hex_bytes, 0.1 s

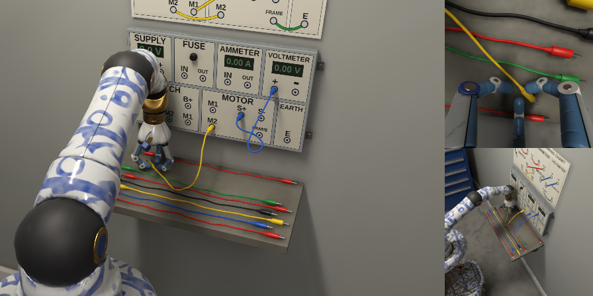R -163 630 1048, 0 100 1, -81 -1 59, 22, tips 0 -19 132, 16 10 133, -16 10 132. Base. Camera 1456, 2 47 88, 100 -5 0

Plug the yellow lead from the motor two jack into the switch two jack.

7FF7FE823800800800D80800800800800800800800800800800800800
